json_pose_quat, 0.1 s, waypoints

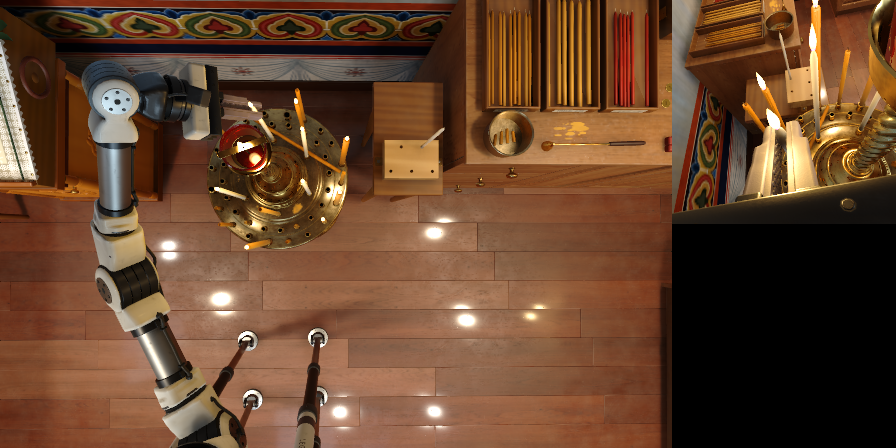R 868 -114 472, 3 -77 -63, -100 -4 0, 7. Base. Camera 658 -238 1173, 1 -2 -100, -4 -100 2
{"arm": {"position": [0.868, -0.114, 0.472], "rotation": [0.296, 0.651, -0.626, 0.311], "gripper": 0.007}, "base": [0.000, 0.000, 0.000]}

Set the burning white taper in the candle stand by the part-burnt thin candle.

{"arm": {"position": [0.869, -0.115, 0.470], "gripper": 0.000}, "base": [0.000, -0.001, -0.001]}
